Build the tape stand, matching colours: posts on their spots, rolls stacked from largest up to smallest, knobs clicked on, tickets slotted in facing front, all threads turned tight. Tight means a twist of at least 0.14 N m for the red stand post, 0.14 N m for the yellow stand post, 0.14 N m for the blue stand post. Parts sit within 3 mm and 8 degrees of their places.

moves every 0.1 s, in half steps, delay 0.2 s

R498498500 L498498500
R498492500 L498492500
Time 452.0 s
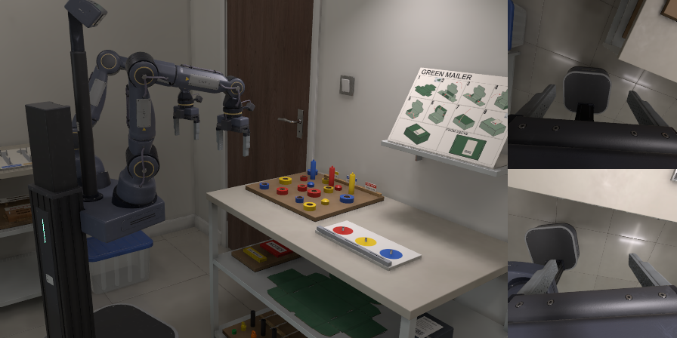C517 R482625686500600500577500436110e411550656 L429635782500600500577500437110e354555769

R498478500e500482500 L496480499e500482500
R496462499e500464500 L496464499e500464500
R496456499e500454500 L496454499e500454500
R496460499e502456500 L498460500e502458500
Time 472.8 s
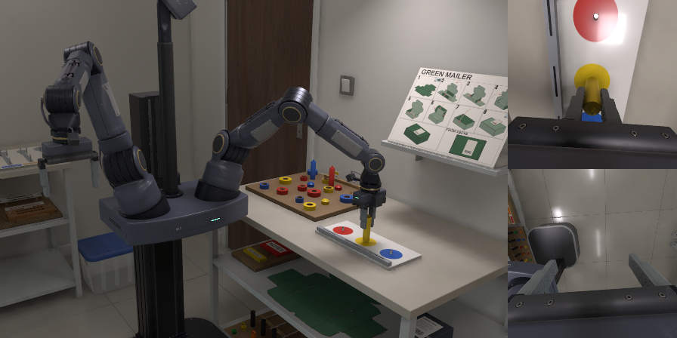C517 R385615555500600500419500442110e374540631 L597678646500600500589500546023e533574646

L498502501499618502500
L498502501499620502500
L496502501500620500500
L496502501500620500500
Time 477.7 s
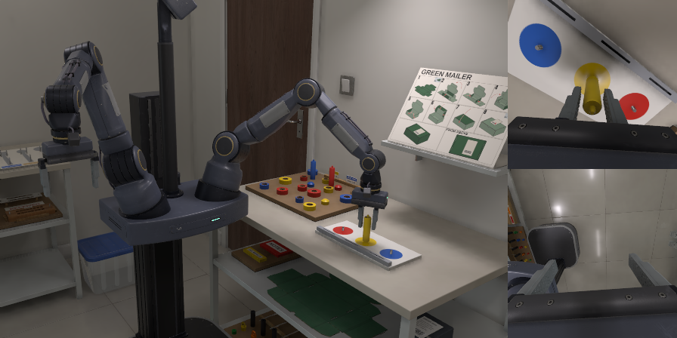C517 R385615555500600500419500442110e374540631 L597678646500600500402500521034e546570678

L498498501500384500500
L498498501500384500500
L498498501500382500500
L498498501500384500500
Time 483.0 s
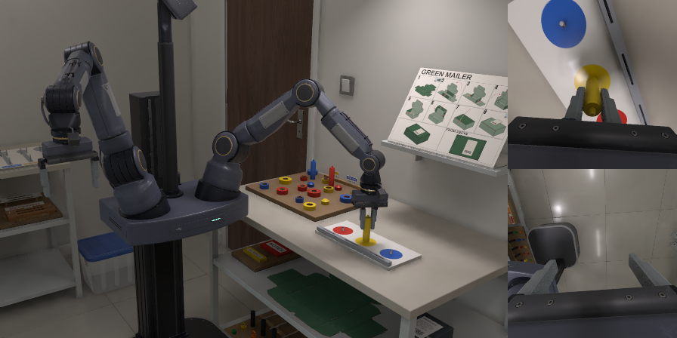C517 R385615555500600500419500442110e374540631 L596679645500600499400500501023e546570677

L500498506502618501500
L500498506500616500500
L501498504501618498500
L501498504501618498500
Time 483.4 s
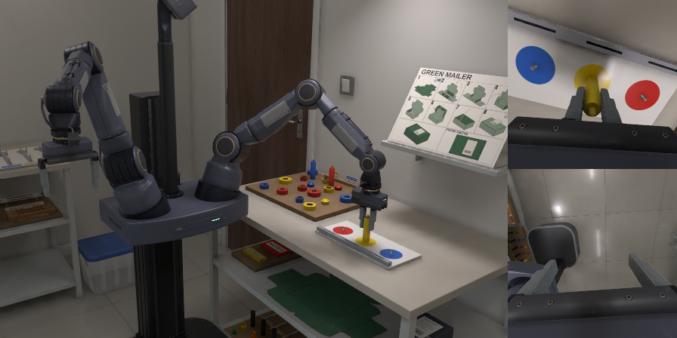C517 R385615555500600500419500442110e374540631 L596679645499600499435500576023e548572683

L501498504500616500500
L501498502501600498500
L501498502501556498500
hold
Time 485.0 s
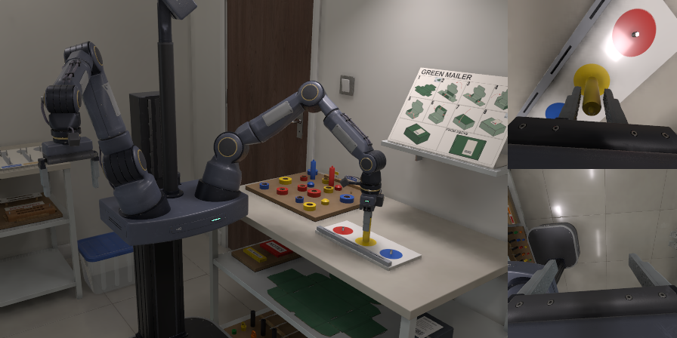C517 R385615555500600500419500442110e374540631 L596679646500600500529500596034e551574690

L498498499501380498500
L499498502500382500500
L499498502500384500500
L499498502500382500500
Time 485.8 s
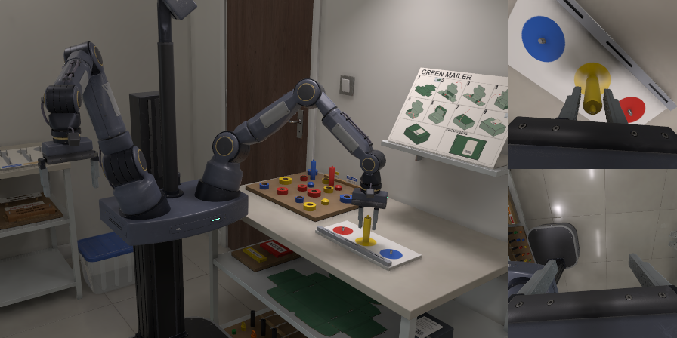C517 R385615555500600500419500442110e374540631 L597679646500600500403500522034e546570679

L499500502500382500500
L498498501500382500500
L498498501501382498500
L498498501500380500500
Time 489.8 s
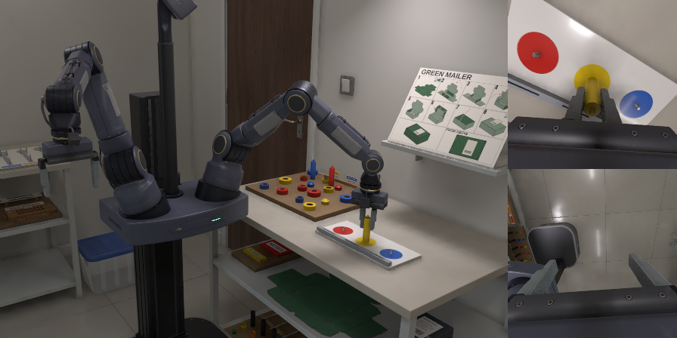C517 R385615555500600500419500442110e374540631 L597679646501600500580499440023e537570656

L495500503501618502500
L495500503501616502500
L495500503501618502500
L494500505502620501500
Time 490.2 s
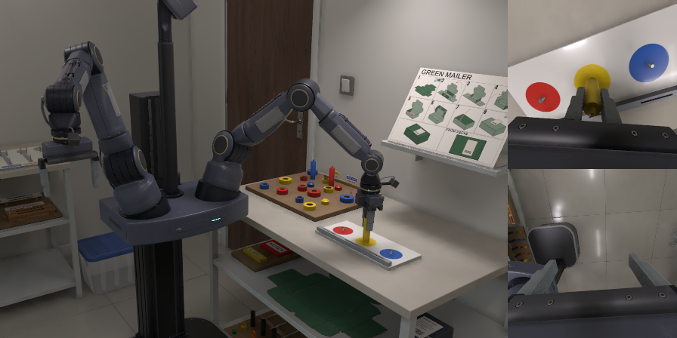C517 R385615555500600500419500442110e374540631 L597679645501600500509500400023e540569663

L496500505502620501500
L496500505502620501500
L496500505502618501500
L496500505502618501500
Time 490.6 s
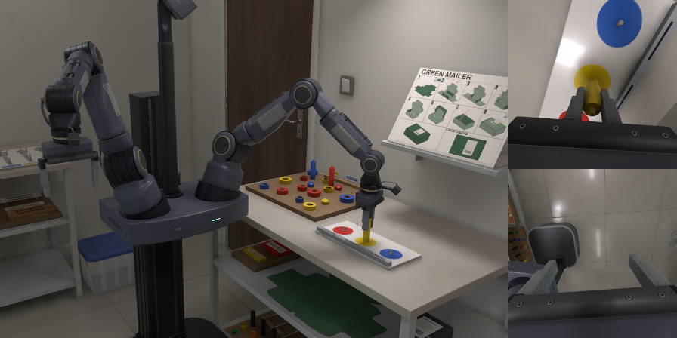C517 R385615555500600500419500442110e374540631 L597679645500600499432500427023e543569670

L498500506502616501500
L498500506502620501500
L498500506502618501500
L498500506502620501500
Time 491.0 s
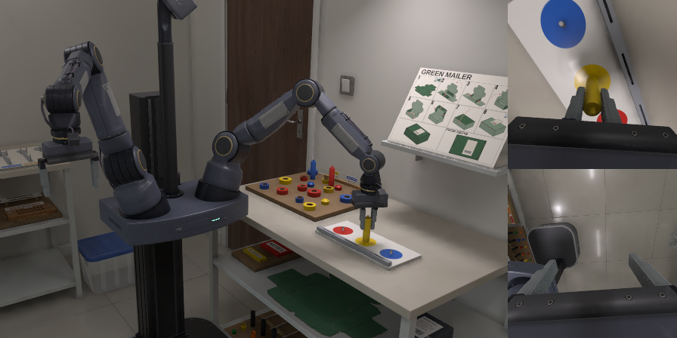C517 R385615555500600500419500442110e374540631 L596679645500600499400500501023e545570677

L498500506502620501500
L500500506500616500500
L501500504500616500500
L501500504501616498500
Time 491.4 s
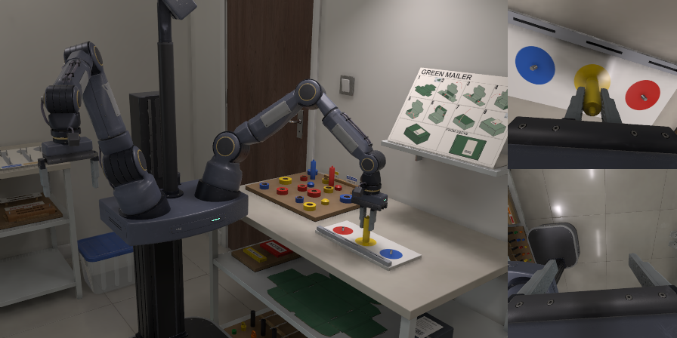C517 R385615555500600500419500442110e374540631 L596679645499600499435500576023e548571683

L501500504501618498500
L501500504500616500500
L501500502500582500500
hold
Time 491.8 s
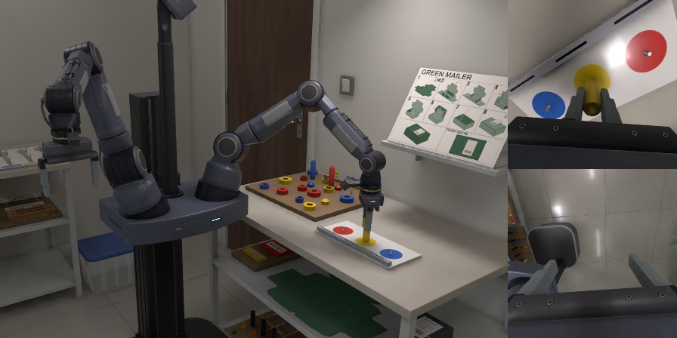C517 R385615555500600500419500442110e374540631 L596679645499600500513500599023e550574688

L501500502501508498500
hold
hold
L501500502501498498511
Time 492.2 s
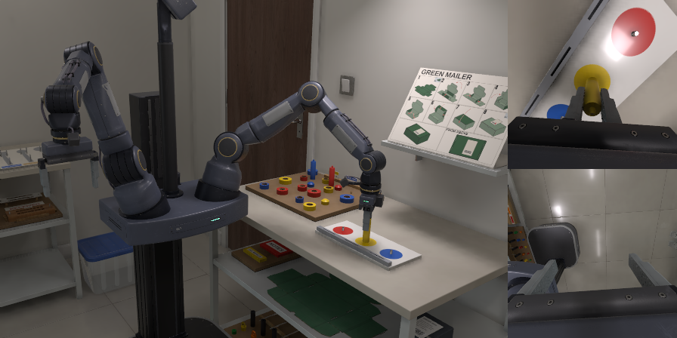C517 R385615555500600500419500442110e374540631 L596679645500600500538500592023e551575690

hold
hold
hold
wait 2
L498496501500496500500
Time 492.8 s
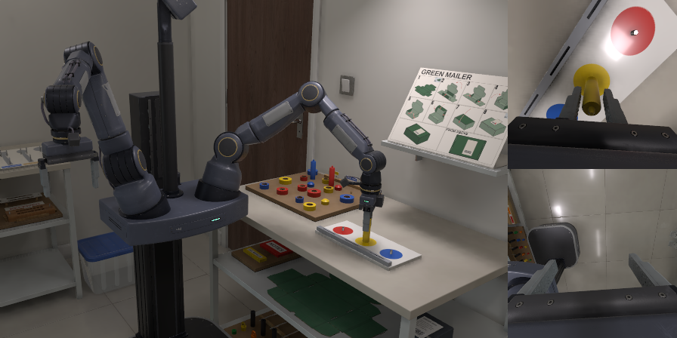C517 R385615555500600500419500442110e374540631 L597679646500600500538500593034e551575690

L498498501500462500500
L498498499500418500500e491488474
L498498499500390500500
L500496500500382500500
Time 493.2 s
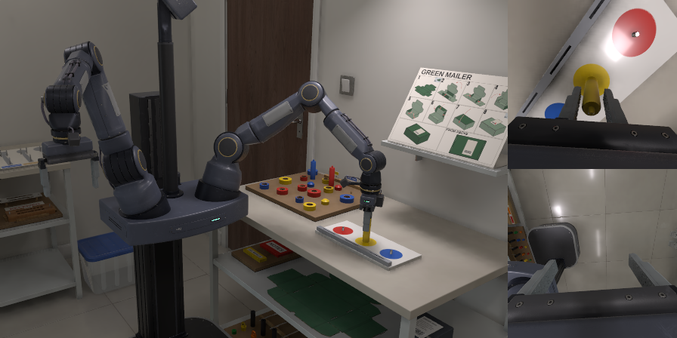C517 R385615555500600500419500442110e374540631 L596679646500600500528500596034e551575690

L499498502500382500500
L499498502501384498500
L498498501501382498500
L498498501500380500500
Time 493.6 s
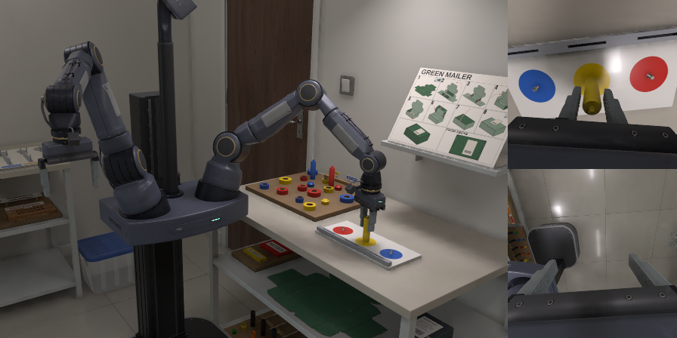C517 R385615555500600500419500442110e374540631 L597679645499600500451500587034e549572684

L498500501500382500500
L499500502500380500500
L498498501500384500500
L499498502500384500500
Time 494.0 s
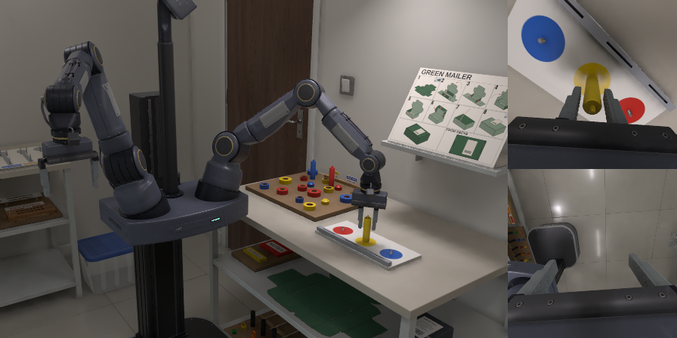C517 R385615555500600500419500442110e374540631 L597679646500600500402500521034e546570678

L498498501500382500500
L498498501501382498500
L498498501501382498500
L498500501500384500500
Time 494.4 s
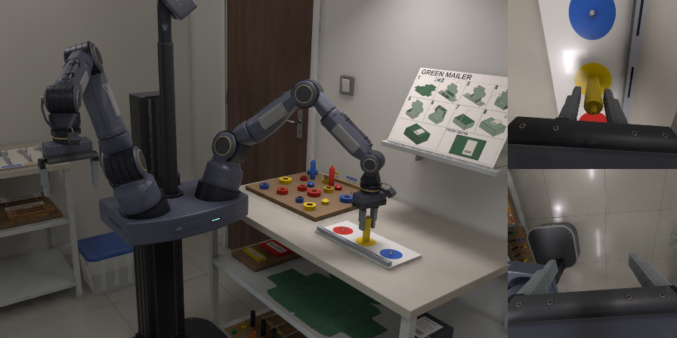C517 R385615555500600500419500442110e374540631 L597679646500600500418500442034e544569672

L498500501500382500500
L498498501500382500500
L498498501500384500500
L498498501500384500500
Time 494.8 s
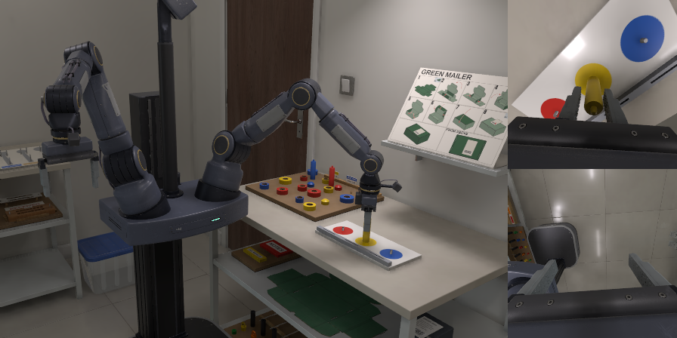C517 R385615555500600500419500442110e374540631 L596679646500600500489500401034e541569665

L500498500500380500500
L498498499501382498500
L498500501501382498500
L498500501500382500500
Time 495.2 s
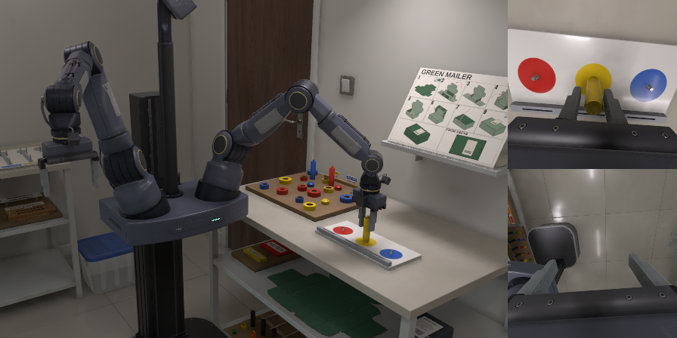C517 R385615555500600500419500442110e374540631 L596679646500600500566500425034e538570658

L499500502500382500500e486516458
L500498500501380498500
L498498499501380498500
L498498501500382500500
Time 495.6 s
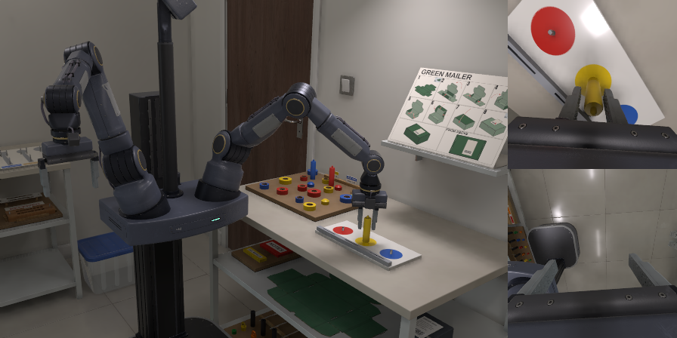C517 R385615555500600500419500442110e374540631 L596679646500600500600500498034e535572651

L499500502500384500500
L500498500501386498500
L500498500501420498500
L498498501500466500500
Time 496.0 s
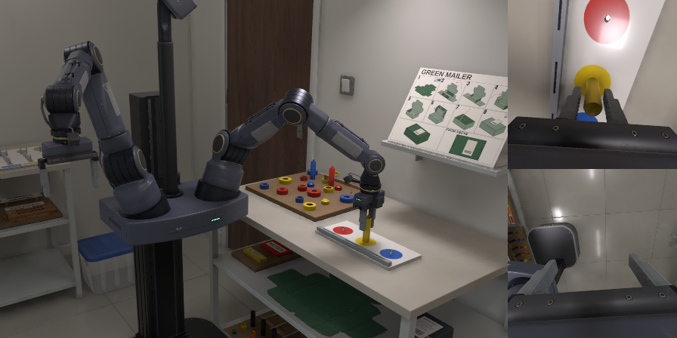C517 R385615555500600500419500442110e374540631 L596679646499600500568500574034e532576643

hold
L499500502500500500485
hold
hold
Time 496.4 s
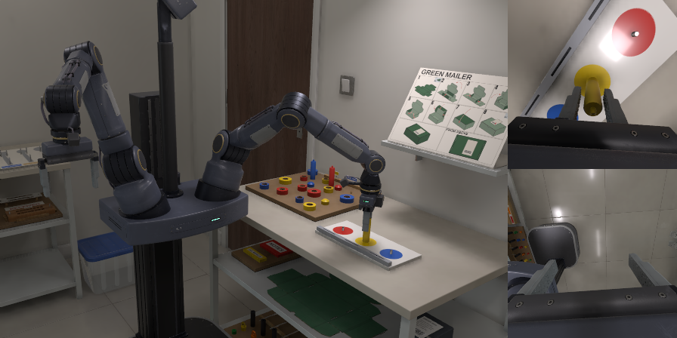C517 R385615555500600500419500442110e374540631 L596679645500600500537500593034e531578640

hold
L498498501500504500500
L498498501500536500500
L498498501498578499494
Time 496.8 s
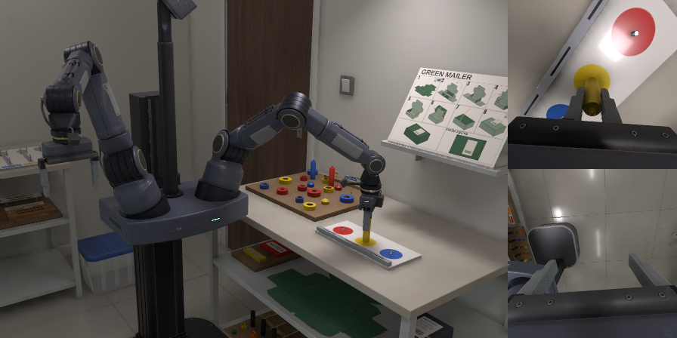C517 R385615555500600500419500442110e374540631 L596679646500600501537500593023e531578640

L498498501500604500500
L498498501499610502500
L498498501499610502500
L498498501499614502500e512486531
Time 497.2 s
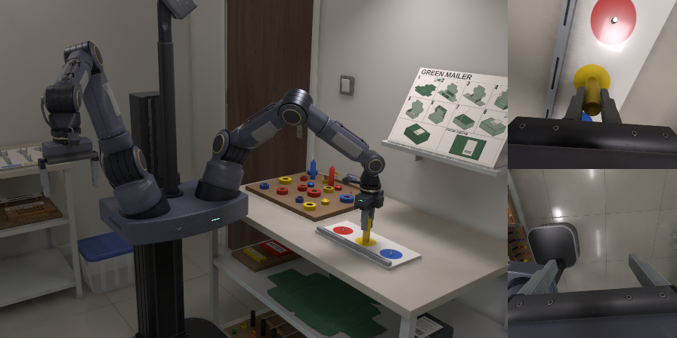C517 R385615555500600500419500442110e374540631 L596679646500600501574499567023e532575644

L498498501499614502500
L496498501499612502500
L496498501499612502500
L496498501499610502500
